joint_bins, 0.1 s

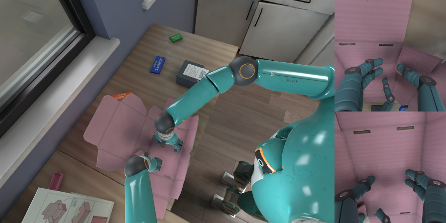R joints 114 7 -108 56 -59 66 50, 486 116 19, -1 0 -100, -98 -22 1, 66, tips 0 -42 146, 12 41 147, -12 41 147. L joints 106 68 -113 98 -66 42 51, 516 218 37, 14 -29 -95, 97 25 7, 29, tips 0 23 146, 12 -23 147, -12 -23 147. Torso joints 472. Base. Camera 326 319 824, 28 -38 -88, -85 -52 -4

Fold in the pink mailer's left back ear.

128 128 128 128 128 128 128 132 128 128 128 128 128 128 128 128 128 122 142 135 133 139 127 113 62 128 128 128 128 128 128 128 128 128 128 128 128 128
